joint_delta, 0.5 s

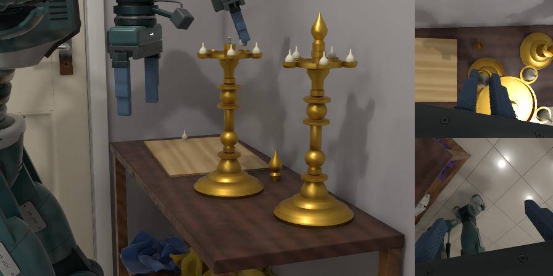R joints 96 95 -89 129 -86 95 -127, 301 -389 1020, 1 0 -100, -33 -94 -1, 110. L joints 100 38 -89 99 82 -86 61, 533 152 1083, 34 0 -94, -1 -100 0, 17. Torso joints 423. Base. Camera 341 -1462 1199, 6 97 -22, 100 -7 0

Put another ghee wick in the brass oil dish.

L486501495503487512503497 B500500500
